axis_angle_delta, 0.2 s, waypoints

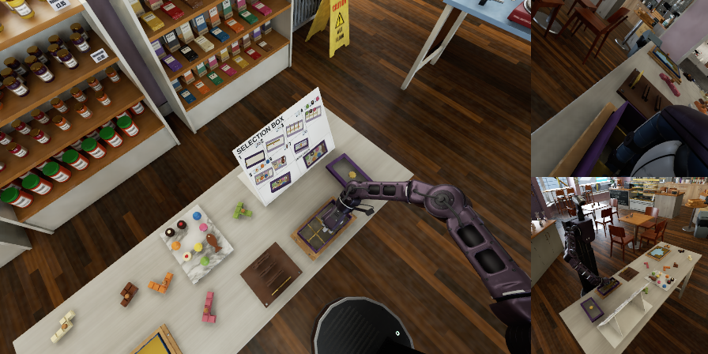R 502 -194 34, 0 14 -99, 5 99 14, 0, tips 12 36 104, 19 44 105, 4 44 105, -8 36 47, -18 35 42. Base. Camera 472 106 1008, 34 -27 -90, -72 -69 -6

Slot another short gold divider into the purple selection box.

position: 0.0 0.0 -0.2; rotation: -0.28 0.16 -0.94 0.5; gripper: 0.4; thumb: 0.0 -0.5 0.0; index: 0.0 0.4 0.0; middle: -0.1 0.5 0.0; ring: 0.0 -0.1 0.0; little: 0.1 -0.1 0.1
base: 0.0 0.0 0.0
